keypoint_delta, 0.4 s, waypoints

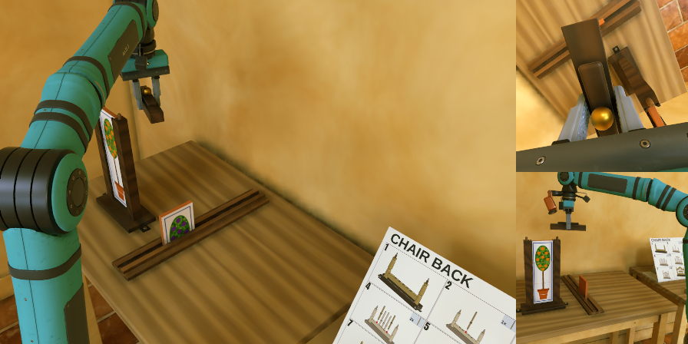R -267 525 1119, 1 100 0, -91 0 -40, 32. Camera 911, 0 55 84, 100 0 0

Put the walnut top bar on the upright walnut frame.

R404503552467500490530500508
